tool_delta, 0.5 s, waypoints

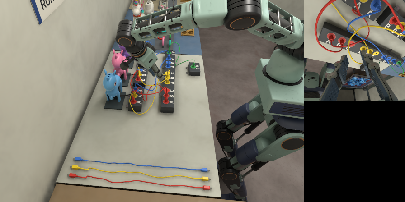R 26 587 768, 38 86 34, -66 -1 75, 34. Base. Camera 749, 0 70 72, 100 -1 0

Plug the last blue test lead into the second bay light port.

R574308483525495539500 B500500500
